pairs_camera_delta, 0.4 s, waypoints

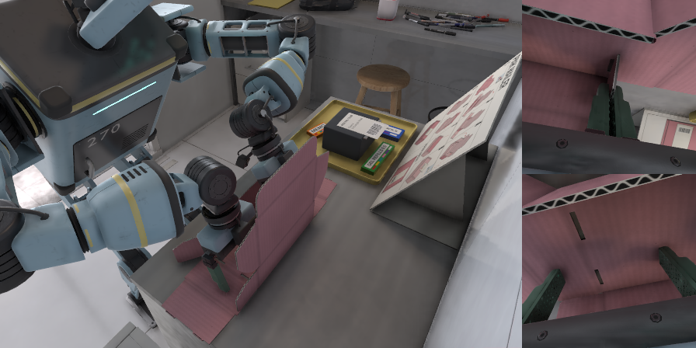R -36 179 693, 24 81 53, 59 -56 58, 110. L 87 55 778, 52 82 23, 60 -55 58, 3. Base. Camera 1372, -4 -74 -67

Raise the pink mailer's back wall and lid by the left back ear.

R: position x=-1 y=+16 z=+11 rotation rx=+0.6 ry=+0.0 rz=+1.1 grip=+1 | L: position x=+1 y=+9 z=+8 rotation rx=+0.1 ry=-0.5 rz=+0.6 grip=+2 | base forward=+0 left=+0 turn_left=+0.0
